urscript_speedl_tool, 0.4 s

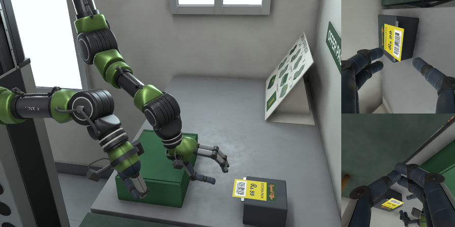R -96 546 639, 22 97 13, -54 0 84, 0, tips 0 -4 144, 12 4 146, -12 4 146. L 100 608 782, 81 55 -21, -53 83 14, 45, tips 0 32 146, 12 -31 147, -12 -31 147. Base. Camera 724, -2 47 88, 100 5 0

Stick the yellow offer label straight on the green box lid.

speedl(in_tool([0.003, 0.010, -0.001, 0.00, 0.00, 0.00]), a=5) # right
rq_move(255) # right
set_thumb([0.000, 0.000, 0.000]) # right
set_index([0.000, 0.000, 0.000]) # right
set_middle([0.000, 0.000, 0.000]) # right
speedl(in_tool([0.010, 0.021, 0.032, 0.01, 0.03, 0.01]), a=5) # left
rq_move(163) # left
set_thumb([0.000, 0.000, 0.000]) # left
set_index([0.000, 0.000, 0.000]) # left
set_middle([0.000, 0.000, 0.000]) # left
set_base([0.000, 0.000, 0.000])
